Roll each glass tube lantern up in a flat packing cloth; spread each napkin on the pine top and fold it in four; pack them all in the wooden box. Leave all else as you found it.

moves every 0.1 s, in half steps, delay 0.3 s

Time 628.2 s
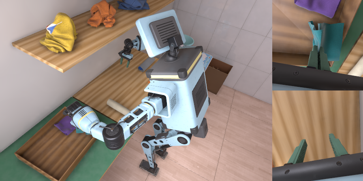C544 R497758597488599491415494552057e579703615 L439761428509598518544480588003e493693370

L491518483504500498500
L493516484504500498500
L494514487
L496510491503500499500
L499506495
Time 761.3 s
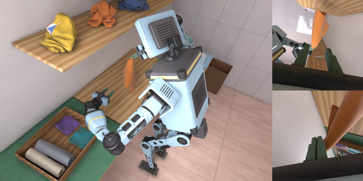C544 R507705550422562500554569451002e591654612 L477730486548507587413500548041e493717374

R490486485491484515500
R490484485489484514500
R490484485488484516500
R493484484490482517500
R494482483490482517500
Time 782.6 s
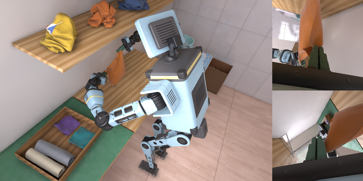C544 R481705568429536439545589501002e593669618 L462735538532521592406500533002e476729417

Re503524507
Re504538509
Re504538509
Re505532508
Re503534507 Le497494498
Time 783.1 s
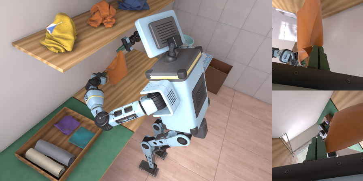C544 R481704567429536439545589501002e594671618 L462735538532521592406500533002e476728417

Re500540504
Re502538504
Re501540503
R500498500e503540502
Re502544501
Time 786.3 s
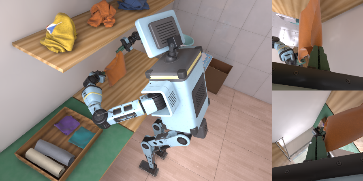C544 R480708568432545442552585505002e590705618 L459731535531531590405500533002e473722415

R494516506507508485500 L483480485482502510500
R494512506503512488500 L487482487486504512500
R495510504499514490500 L487484490489504514500
R496508502495516490500 L488488493491504515500
R495506504492518490500 L491490495491504518500
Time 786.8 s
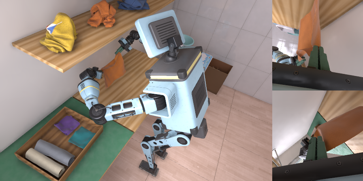C544 R478712570435558450563577509002e586701617 L454725531528549583406498533002e469710414

R495506504491520492500 L493492496493506519500
R496504502491522492500 L492490498495506520500
R496504502491522492500 L492490498495506520500
R495504504491522492500 L493490496493506519500
R496506502489520491500 L492490498493506519500
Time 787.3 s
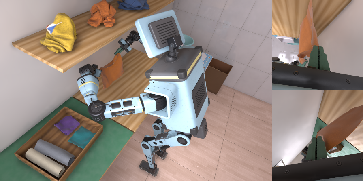C544 R477714571433561458569572493002e585700617 L451723529522559578409485538002e467704415

R496504502489520491500 L492490498493506519500
R495504504491520492500e497488501 L492492498493504519500
R496504502490520494500 L492490498494504517500
R498504503491518495500 L493492496496504514500
R498502503494514494500 L495492497497504512500
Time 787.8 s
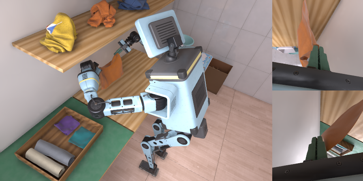C544 R476715572430562465571564472002e585699617 L449720528515567573415471544002e466700417

R499502502496508495500 L497496498497504510500
R500502500497506498500 L497498498499502506500
R500502500
hold
hold
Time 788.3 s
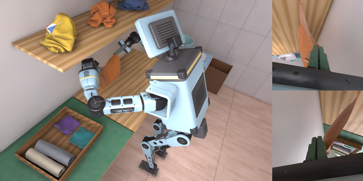C544 R475716573429564470570559459002e585697617 L448718528509571570420463548002e466697417

hold
hold
hold
hold
hold
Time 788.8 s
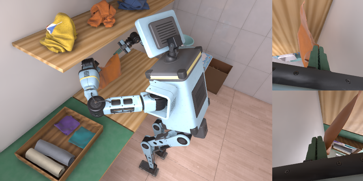C544 R475716573428563471569559458002e585697617 L448718527509571570420462548002e466697417

hold
hold
hold
hold
hold
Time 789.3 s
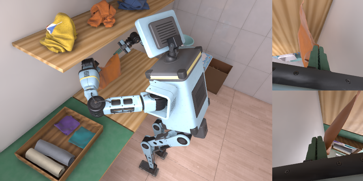C544 R475716573428563471569559458002e585697617 L448718527509571570420463548002e466697417

hold
hold
hold
hold
hold
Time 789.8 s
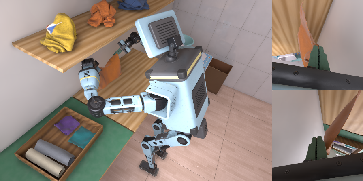C544 R475716573428563471569559458002e585697617 L448718527509571570420463548002e466697417

hold
hold
hold
hold
hold
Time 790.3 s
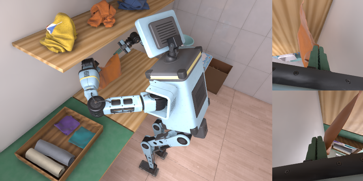C544 R475716573428563471569559458002e585697617 L448718527509571570420462548002e466697417

R499504502 L499504502
R499510502 L497510501499500502500
R498520503501500498500 L497518501497500501500e500498500
R497526505 L497526498497498501500
R500532504501502498500 L498530496496498502500
R502536501 L500536496496498502500
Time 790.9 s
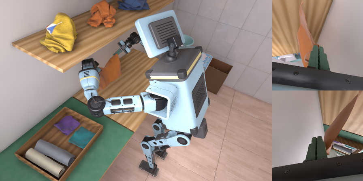C544 R475718573429564471569559458002e585698617 L447720528508571570421462548002e466697417

R505536499503502499500 L506536494496498502500
R512538496503502499500 L510538492495498504500
R520536491503502499500 L518534490495498504500
R522536487503502499500 L522536487496498502500
R525536485503502499500 L525536485496498502500
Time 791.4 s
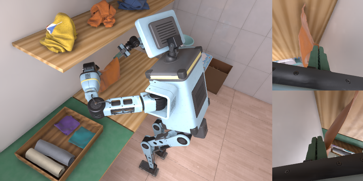C544 R476727573429565473570559459002e585701617 L448729527506574567420463547002e466699416

R528536484501502498500 L529536483495498501500
R531536484501502498500 L532534482493498503500
R532534482503502499500 L533534480e505502480
R533534480503502499500 L533534480496500502500
R534534478 L536534479496498502500
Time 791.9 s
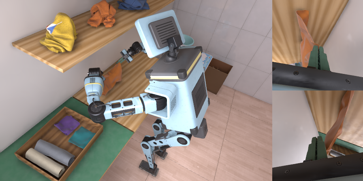C544 R482737570429566476569559459002e590706617 L454738523502577564420463548002e468702412

R533534480501502498500e518512501 L536534479496498502500
R535536481503502499500e519512500 L536534479493498503500
R533534480 L534536478
R533534480 L533534480496498502500
R533534480501502498500 L534536478496498502500
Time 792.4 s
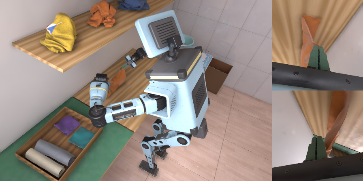C544 R491746564429567478569559459002e595710618 L464748517499579561420462548002e469704407

R532534482503502499500 L533532480495498504500
R532534482503502499500 L533534480493498503500
R532532482 L532534482495498501500
R532530482503502499500 L533534480495498501500
R530530481 L533532480495498501500
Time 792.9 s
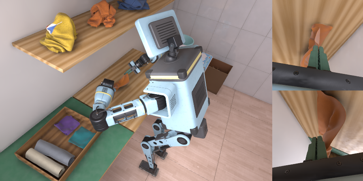C544 R500756559429568480569560459002e600716617 L473757511496582558421462548002e471707403

R530530481503502499500 L532532482495498501500e504510498
R532532482 L532532482495498501500e504510498
R532532482 L532532482e507512497
R529530483502502501500 L532532482495498501500e508518495
R530530481503504499500 L532532482495498501500e512530496
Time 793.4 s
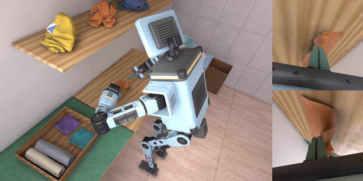C544 R509764554429569483568561459002e604722615 L481766506494584553420464548002e473711401

R530530481 L532532482495498501500e516538493
R525526482e530544478 L526526483e516534493
R519518488502500501500e549570457 L521520489496500502500e515526495
R518518490e561586437 L518518490e514524497
R517516491502502501500e566590421 L518518490497498501500e515524495
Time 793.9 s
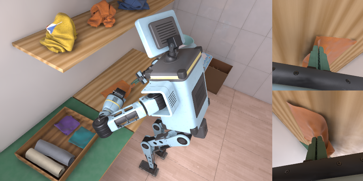C544 R517772549429569485568561459002e609728612 L490775501492587549420465548002e476718399

R517518491e568590403 L519520488497498501500e517526494
R517518491503502499500e567584389 L518518490497500501500e517528494
R516516493e555568393 L515514490497500501500e516524496
R512510496e537546415 L511510493e512518496
R505506499500502500500e519522453 L505506496
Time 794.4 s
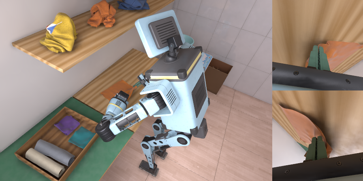C544 R521777546429569486568561460002e625749595 L495780498491588547420466548002e480725398

R500502500500502500500
hold
hold
hold
R499498502 L498496503
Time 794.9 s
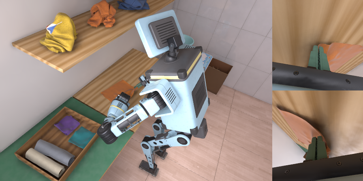C544 R523779545429569487568562459002e633760577 L497782497490588546420466549002e483728397

R495492504 L494492506498500499500e501508505
R491486507498500499500 L488484509497502498500e503510507
R489480510497502498500 L484478511498502496500
R485476514497502498500 L482472515498504496500
R482474517495500497500 L478470517498504496500
R480474518495502497500 L475470518496504495500
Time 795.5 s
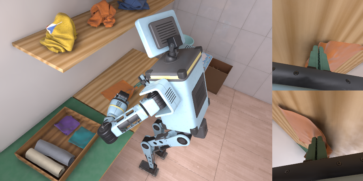C544 R522777546430570487568561459002e632760578 L495779498492589545420467550002e483729398

R480476518 L475470518496504495500
R480478518499502497500 L474474520494504494500
R479480520498504496500 L470478522492504493500
R477484523498506496500 L469482524490504494500
R477486523499506497500 L469484524490504494500
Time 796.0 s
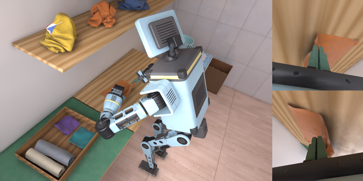C544 R517770551431571486569558456002e624759582 L489771503497591542420472554002e479726403

R475486522502506497500 L469486524490502494500
R475490522502506497500 L469488524490502494500e482484541
R474496524500506496500 L469494524489504496500
R476502525499506497500 L469502524489504496500
R477508523501506498500 L471510525489504496500
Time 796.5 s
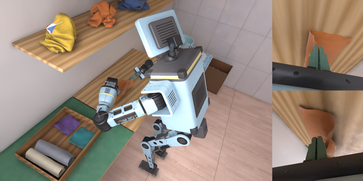C544 R511766557433573489568555452002e616758584 L481767509504594534420483558002e474723413

R477514523501506498500 L469514524489504496500
R476518525501508498500 L470518522489504496500
R476520525501508498500 L470520522490502497500
R477522523502506497500 L470522522490502497500
R477520523502506497500 L470520522489504496500
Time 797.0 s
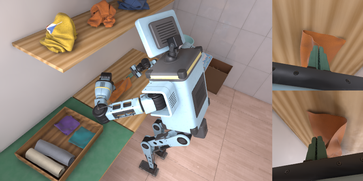C544 R504768563434575493567554449002e609758585 L472769516509597523422493562002e471721425

R479516520501506498500 L473518521490504497500
R482514517501506498500 L480514518492502498500
R488512512 L486510512494502499500
R491508507 L490506508496502500500
R495502504500502500500 L493504503
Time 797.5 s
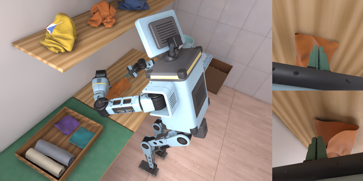C544 R498773569436577498565553445002e605758584 L465774522514598514424501565002e471721437

R499500502
hold
hold
hold
R499502502 L499502502
R496504502 L496506502
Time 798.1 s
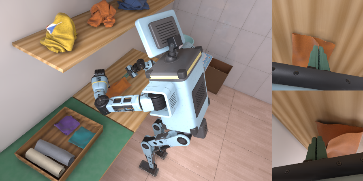C544 R497774571436577499564553444002e604758584 L463775524514598511425503566002e472721442

R494508506500502500500 L494510506498502499500
R492510509501502498500 L491512507
R491512511501502498500 L489514510497502501500
R489512510 L489514510
R490514508502502501500e495508490 L489514510497502501500
R491514507e496508491 L489514507
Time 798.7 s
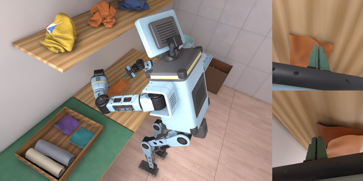C544 R495776573437577501564553444002e602758584 L461778525514599509425504566002e473721445

R494514506500502500500 L491514507498500499500
R493512508 L492512505497500501500
R494512506 L492512505
R496510507 L492512505497500501500
R497508505 L495508504498500499500
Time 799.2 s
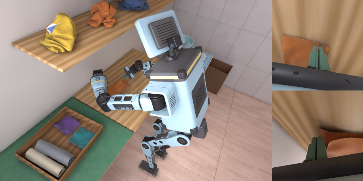C544 R493780575436577502563553443002e602759583 L458781527514599507426506567002e474722449

L497506501
hold
R500502500 L500504500
hold
hold
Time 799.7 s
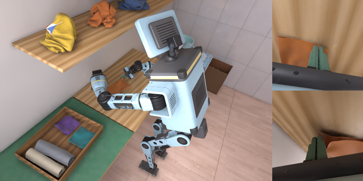C544 R492782576436577502563553443002e601759583 L457783528515599506426507567002e474722452

R499500502501500498510 L497502501500500500510
R498498503501500498511 L495502504500500500512
R495496504 L493500508
R496496507500500500505 L490496508500500500508e499488513
R501496510 L489498507
